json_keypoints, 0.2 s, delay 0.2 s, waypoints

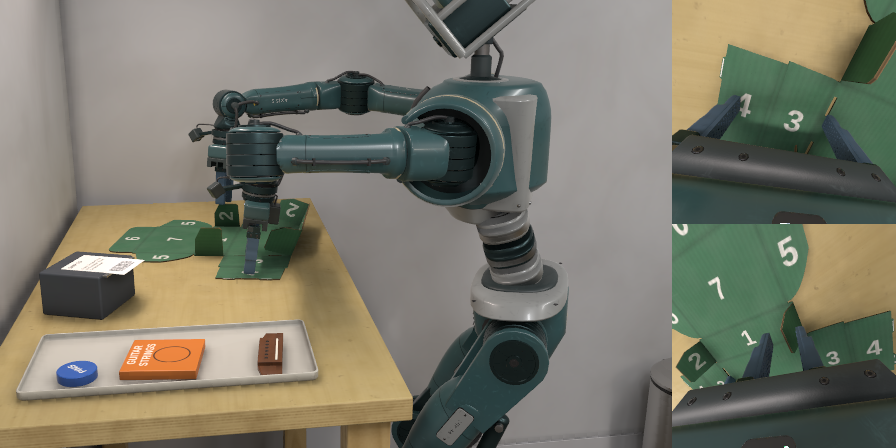R 594 -90 75, 5 11 -99, 8 -99 -10, 32. L 441 123 16, 14 5 -99, 37 -93 0, 110. Base. Camera -158 1500 512, 28 -92 -27, -96 -29 0
{"right": {"points": [587.5, -102.8, 193.8, 592.0, -64.1, 77.4, 596.0, -115.5, 72.0]}, "left": {"points": [424.5, 116.4, 134.5, 465.1, 62.7, 15.9, 417.1, 183.0, 15.8]}, "base": [0.0, 0.0, 0.000]}

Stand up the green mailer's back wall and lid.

{"right": {"points": [623.0, -106.0, 203.8, 601.6, -82.4, 84.8, 614.1, -137.0, 84.9]}, "left": {"points": [425.9, 116.1, 115.7, 465.2, 63.6, -4.0, 416.6, 184.1, -2.2]}, "base": [-0.5, -0.2, 0.000]}
